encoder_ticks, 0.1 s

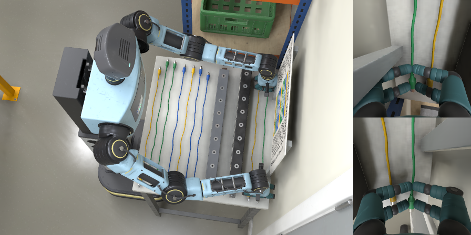R joints 47 17 -35 55 33 -83 17, 611 -231 13, 14 0 -99, 99 -1 14, 0, tips 19 -6 110, 19 7 110, -19 10 108, -19 -13 107. L joints 42 8 -15 56 15 -87 8, 610 231 12, 15 0 -99, -99 0 -15, 0, tips 19 6 110, 19 -7 110, -19 -10 107, -19 13 108. Torso joints 777. Base. Camera 406 -585 1849, -9 32 -94, 99 14 -4
2578,2243,1650,2679,2425,1101,2247,0,19,-6,110,19,7,110,-19,10,108,-19,-13,107,2522,2139,1873,2686,2218,1059,2139,0,19,6,110,19,-7,110,-19,-10,107,-19,13,108,777,0,0,2048

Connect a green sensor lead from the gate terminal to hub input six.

2590,2233,1650,2647,2427,1106,2236,0,19,-2,107,19,2,106,-19,9,106,-19,-11,107,2539,2134,1873,2651,2221,1064,2132,0,19,2,107,19,-1,105,-19,-9,106,-19,11,107,777,0,0,2048
